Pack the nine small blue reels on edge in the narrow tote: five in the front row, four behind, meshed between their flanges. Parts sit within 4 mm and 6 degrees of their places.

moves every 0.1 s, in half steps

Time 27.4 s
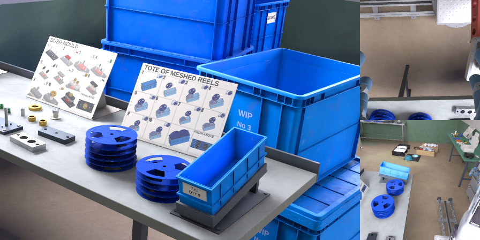C520 R357607546500600500419500558126t518426647i518574647m482574647r482426647e309526625

hold
R516508502499480504500t500504500i500496500m500496500r500504500
R537518507497448510500t500507500i500493500m500493500r500507500
R557526510496422514500t500510500i500490500m500490500r500510500
R561526514496414516500t500510500i500490500m500490500r500510500
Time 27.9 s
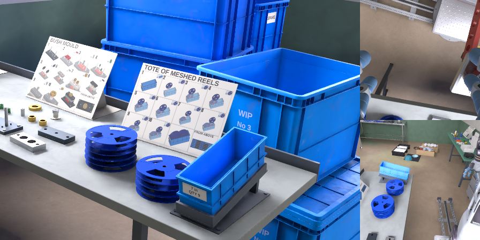C520 R365611547493600497403494524115t518435647i518565647m482565647r482435647e312526622

R563528514498414516500t500509500i500489500m500489500r500511500
R564528518498416516500t500507500i500489500m500489500r500511500
R566528521500416516500t500505500i500489500m500489500r500511500
R565526525500416516500t500505500i500489500m500489500r500511500
R565526527500416516500t500506500i500489500m500489500r500511500
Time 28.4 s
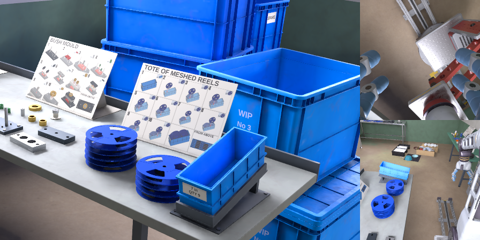C520 R381618552484598487414480453088t518445647i518549647m482549647r482451647e320527617

R567526531500416516500t500507500i500489500m500489500r500511500
R566526535500416518500t500508500i500489500m500489500r500511500
R566526539499416520500t500509500i500489500m500489500r500511500
R565526541501416520500t500509500i500488500m500488500r500512500
R567526543501418520500t500509500i500488500m500488500r500512500
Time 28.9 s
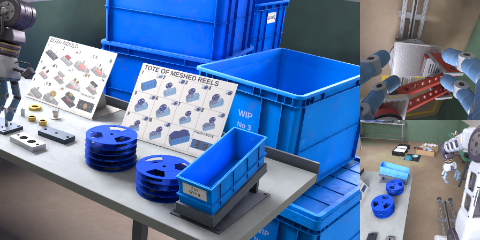C520 R397624561481595474472470409059t518458647i518533647m482533647r482467647e329529615

R566524547499418522500t500509500i500488500m500488500r500512500
R566524553499418524500t500510500i500488500m500488500r500512500
R563524557499418524500t500510500i500494500m500494500r500506500
R563526561499418524500t500511500i500494500m500494500r500506500
R560526564499418526500t500511499i500495499m500495499r500505499
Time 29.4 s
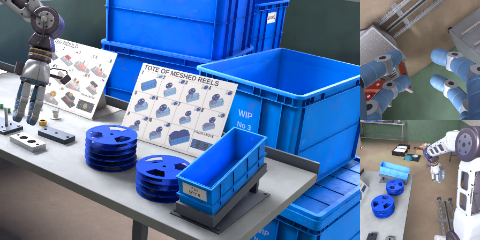C520 R414630574485591460545471416031t518473647i518520647m482520647r482480647e340531618

R560526568498418528500t500511500
R559526570496418528500t500505498i500491497m500491497r500509497
R557526576496418528500t500514494i500477490m500477490r500523490
R554526580494420528500t500501500i500501501m500501501r500499501
R552526583492420529500t500505499i500497499m500497499r500503499
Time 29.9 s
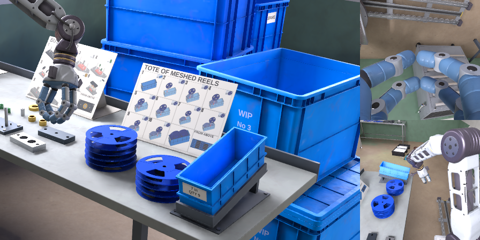C520 R428636593495586449594487468005t518486644i518507643m482509644r482491644e349534625

R549526587492420529500t500496503i500513505m500510504r500489504
R545526591492420531500r500493502
R540526594490420531500t500497502
R538528598488420531500
R533528601486422530500
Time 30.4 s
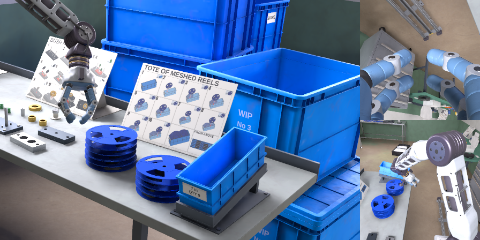C520 R439643616510581443592515537018t518483647i518517646m482516646r482483646e356538635

R529528605484422532500m500501500
R524530608482422532500
R522528610482422532500
R515530613480422532500
R511528614478422529500
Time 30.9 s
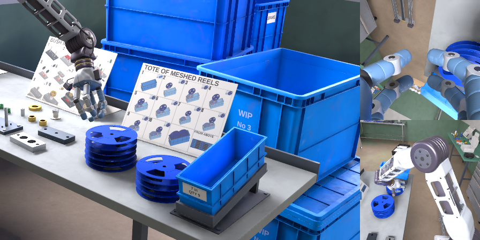C520 R445650643527577442542545579018t518483647i518517646m482517646r482483646e361542648

R505530618476424529500
R499530619474424529500
R493532618472424529500
R487530613472428527500
R484528605475434523500
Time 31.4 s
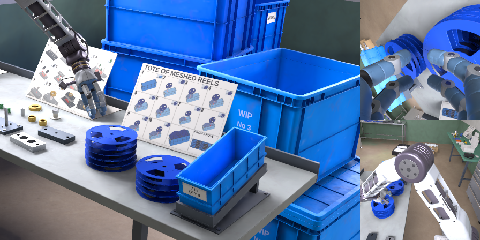C520 R445657673545572448476566571018t518483647i518517646m482517646r482483646e361547663

R483524597475442519500
R481522582478448517500
R482520572480456516500
R486514549487468510500
hold
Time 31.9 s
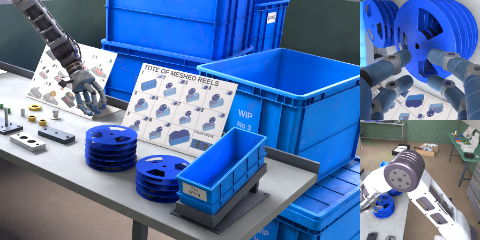C520 R441662690554571455446571545018t518483647i518517646m482517646r482483646e358551673

hold
hold
R500500500
R500506502
R493530505
R489552507
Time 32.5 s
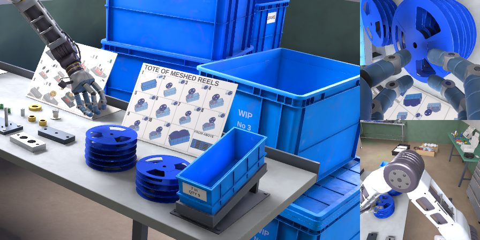C520 R440664691555571455445571545018t518483647i518517646m482517646r482483646e359552674

R489560507
R491552505
R496542503
R498532500
R504522497
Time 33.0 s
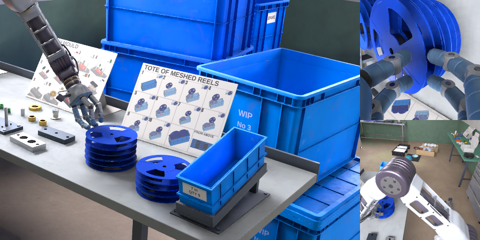C520 R439676692555571455445571545018t518483647i518517646m482517646r482483646e363558679

R509516493
R513508490
R513504490
R511500491
R509500493t500503500i500498500m500498500r500502500
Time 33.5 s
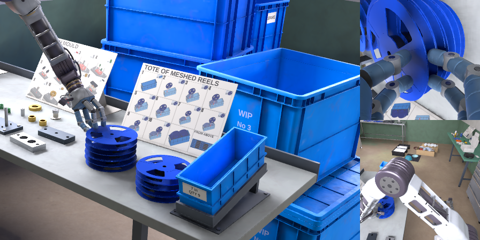C520 R441678690555571455445571545018t518483647i518516646m482516646r482483646e365559679

R507500495t500505500i500496500m500496500r500505500
R506500497t500505500
R504498499t500505500i500496500m500496500r500505500
R502496498t500505500i500495500m500495500r500505500
Rt500505500r500505500
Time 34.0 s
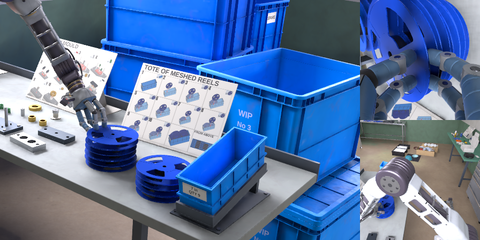C520 R442678689555571455445571545008t518489647i518513647m482512647r482489647e365559678

Rt500501500i500501500m500499500r500505500
Rt500502499i500497499m500497499r500502499
Rt500506497i500490496m500490496r500508496
Rt500511495i500483492m500483492r500513493
R498488498t500512494i500482491m500481491r500516492
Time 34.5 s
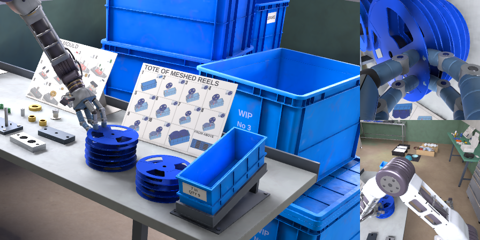C520 R442678689555571455445571545002t518493646i518511646m482511647r482491646e365559678

R497472494t500510495i500483492r500517492
R495448489t500509496m500483492
R492428485
R483406480r500515493
R475394475
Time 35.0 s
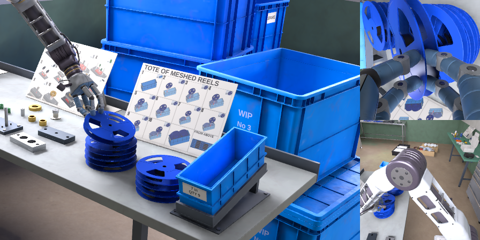C520 R440661686555571456445571545000t518494646i518508646m482509646r482494645e359550671

R471396474503500504500m500486493r500512494
R469408474509498509500
R473426478518496518500
R478442481523496525500
R484456484529494528500
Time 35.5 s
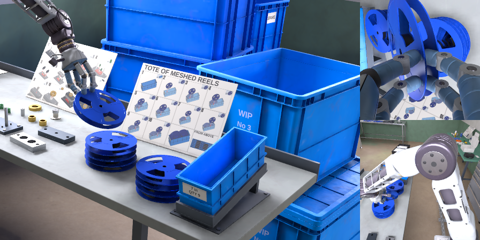C520 R433642680545583467435556551000t518494646i518508646m482509646r482494645e344536655

R484458484531494528500
R484458484531494528500
R484460484529494528500
R482460484529494528500
R482460484528494530500
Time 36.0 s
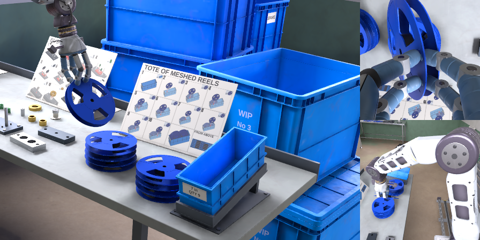C520 R428632677525597492423524558000t518494646i518508646m482509646r482494645e338531642

R484460484530494530500
R484462484530494530500
R484462484531494528500
R484462484531494528500
R484460484531494528500
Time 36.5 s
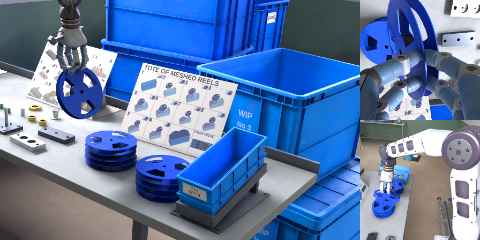C520 R423622674500598519418489556000t518494646i518508646m482509646r482494645e337531636

R486460484528494530500
R486462484528494530500
R486462484530494530500
R489470489523494521500
hold
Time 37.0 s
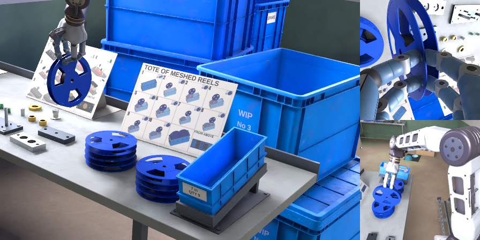C520 R419613671477589540421459546000t518494646i518508646m482509646r482494645e343532632

hold
R500502500500500502500
hold
hold
hold
B500496500
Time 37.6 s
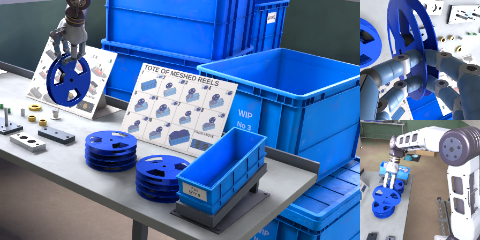C520 R419614671476589540422458546000t518494646i518508646m482509646r482494645e344532632

B500488500
B500479500
B500471500
B500463500
B500456499
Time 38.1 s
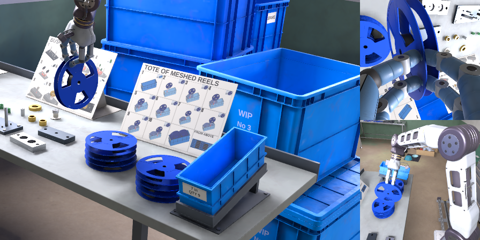C520 R428614665477589540422459546000t518494646i518508646m482509646r482494645e353532625

B500449499
B500443500
B501438500
B501433500
B500429499
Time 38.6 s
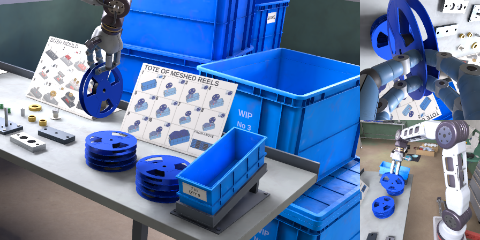C520 R452614648477589540422459546000t518494646i518508646m482509646r482494645e377532608

B500426499
Rm500485492r500511495 B500424499
B500423500
B501423500
B501424499
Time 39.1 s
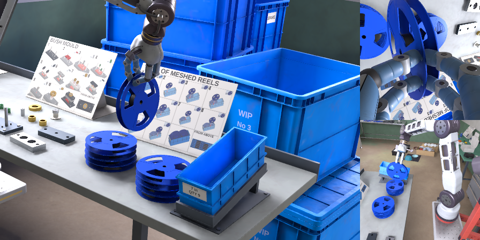C520 R480613627477589540422459546000t518494646i518508646m482508646r482494645e408532586

R500498500 B500425499
B500427499
B501431500
B501436500
B501441500
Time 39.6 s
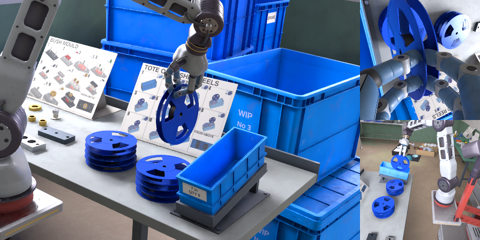C520 R512613604477589540422458546000t518494646i518508646m482508646r482494645e437532565

B500446499
B500452499
B500460500
B501468500
B501476500
